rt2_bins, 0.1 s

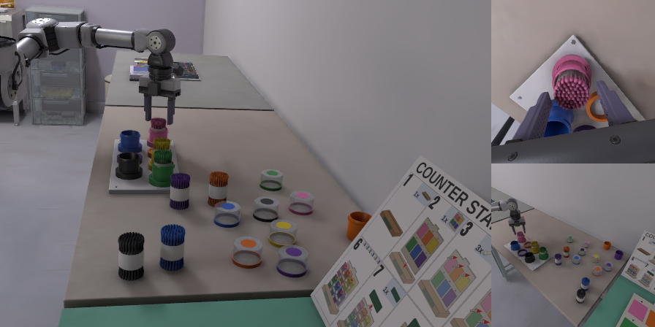R 676 119 96, 0 -1 -100, 77 -64 0, 59. Base. Camera 327 -1337 544, 37 86 -36, 93 -37 8

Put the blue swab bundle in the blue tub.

0 125 112 132 128 128 128 117 128 128 128
